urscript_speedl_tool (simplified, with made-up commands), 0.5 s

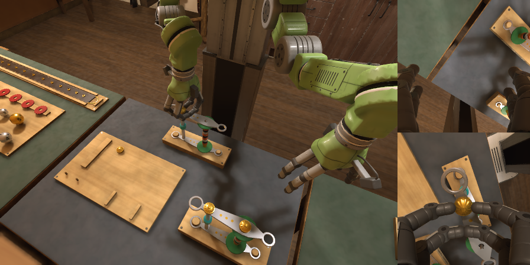R -37 509 497, 0 100 0, 73 0 68, 19, tips 19 -17 130, 18 18 131, -18 6 129, -18 -6 129. L 279 459 247, 0 100 0, -99 0 -16, 126, tips 18 74 147, 18 -74 147, -18 -74 147, -18 74 147. Base. Camera 1540, 1 77 64, 100 -1 0

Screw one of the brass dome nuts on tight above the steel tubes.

right: speedl(in_tool([0.018, -0.030, -0.001, 0.00, -0.01, 2.12]), a=5)
right: rq_move(246)
right: set_thumb([0.000, 0.000, 0.000])
right: set_index([0.000, 0.000, 0.000])
right: set_middle([0.000, 0.000, 0.000])
right: set_ring([0.000, 0.000, 0.000])
left: speedl(in_tool([0.000, 0.000, 0.000, 0.00, 0.00, 0.00]), a=5)
left: rq_move(0)
left: set_thumb([0.000, 0.000, 0.000])
left: set_index([0.000, 0.000, 0.000])
left: set_middle([0.000, 0.000, 0.000])
left: set_ring([0.000, 0.000, 0.000])
set_base([0.000, 0.000, 0.000])
